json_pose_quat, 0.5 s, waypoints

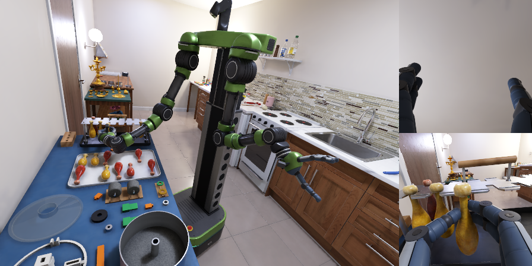R 543 -373 128, -37 -93 -1, -93 37 0, 9, tips 0 -14 144, 12 10 146, -12 15 147. L 192 731 341, 22 97 8, 2 8 -100, 126, tips 0 75 145, 12 -74 147, -12 -74 147. Base. Camera 864 795 652, -65 -66 -39, -75 65 15
{"right": {"position": [0.543, -0.373, 0.128], "rotation": [0.583, 0.399, -0.588, 0.394], "gripper": 0.009, "thumb": [0.000, -0.014, 0.144], "index": [0.012, 0.010, 0.146], "middle": [-0.012, 0.015, 0.147]}, "left": {"position": [0.192, 0.731, 0.341], "rotation": [0.729, -0.675, 0.075, -0.081], "gripper": 0.126, "thumb": [0.000, 0.075, 0.145], "index": [0.012, -0.074, 0.147], "middle": [-0.012, -0.074, 0.147]}, "base": [0.000, 0.000, 0.000]}

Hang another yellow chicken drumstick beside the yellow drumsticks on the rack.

{"right": {"position": [0.528, -0.411, 0.126], "gripper": 0.000, "thumb": [0.000, 0.007, 0.134], "index": [0.012, -0.007, 0.138], "middle": [-0.012, -0.005, 0.138]}, "left": {"rotation": [0.730, -0.675, 0.074, -0.081]}, "base": [0.000, 0.000, -0.001]}
